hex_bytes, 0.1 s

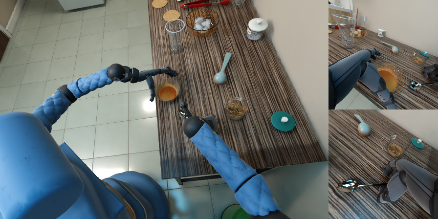R 55 738 279, -32 93 16, 91 25 32, 20, tips 17 23 107, 26 74 108, 6 44 75, -13 40 66. L -82 695 452, 59 64 -49, -64 1 -77, 96, tips 17 37 106, 31 -126 109, 6 -128 111, -20 -127 107. Camera 741, -11 89 44, 99 13 0

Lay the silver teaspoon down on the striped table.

800800800800800800C9C800800800800800800800800800800800800800800800800800800000800800800800800800800800800800800800
